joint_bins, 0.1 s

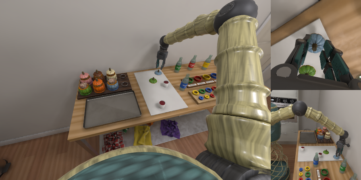R joints 124 33 16 71 -37 -59 50, 884 -490 78, 0 1 -100, -73 -68 -1, 34. Torso joints 649. Base. Head -16 45. Camera 128 -25 620, 67 -20 -71, -28 -96 0

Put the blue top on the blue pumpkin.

128 128 128 128 128 128 128 77 128 128 128 128 128 128
